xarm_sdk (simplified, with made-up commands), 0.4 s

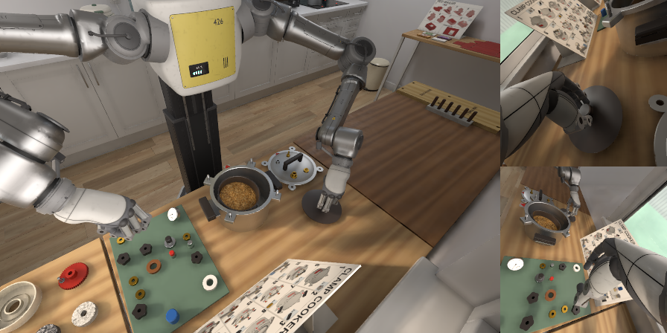R 470 -435 233, 0 0 -100, 58 82 0, 19, tips 16 26 122, 17 76 123, 7 47 80, -11 43 71. L 619 128 38, 0 0 -100, -53 85 0, 22, tips 16 -33 133, 25 -71 135, 7 -71 134, -11 -46 60. Base. Camera 839 -387 703, -55 44 -71, 61 79 2
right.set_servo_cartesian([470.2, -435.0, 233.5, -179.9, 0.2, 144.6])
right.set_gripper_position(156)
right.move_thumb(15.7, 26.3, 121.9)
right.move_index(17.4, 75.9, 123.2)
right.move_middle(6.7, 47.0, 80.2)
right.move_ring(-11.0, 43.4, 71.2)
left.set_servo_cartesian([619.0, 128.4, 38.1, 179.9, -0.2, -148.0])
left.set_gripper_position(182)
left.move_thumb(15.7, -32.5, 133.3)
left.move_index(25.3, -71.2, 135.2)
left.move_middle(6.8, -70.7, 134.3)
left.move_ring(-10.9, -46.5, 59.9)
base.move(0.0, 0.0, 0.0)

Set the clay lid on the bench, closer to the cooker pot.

right.set_servo_cartesian([469.8, -434.9, 233.6, -179.9, 0.1, 144.6])
right.set_gripper_position(158)
right.move_thumb(15.4, 26.1, 122.0)
right.move_index(17.4, 76.0, 123.2)
right.move_middle(6.7, 47.1, 79.9)
right.move_ring(-11.1, 43.3, 71.6)
left.set_servo_cartesian([618.3, 129.0, 28.0, 179.9, 0.0, -147.9])
left.set_gripper_position(203)
left.move_thumb(15.6, -31.1, 133.4)
left.move_index(25.7, -72.9, 135.3)
left.move_middle(6.7, -72.4, 134.3)
left.move_ring(-10.9, -45.9, 60.2)
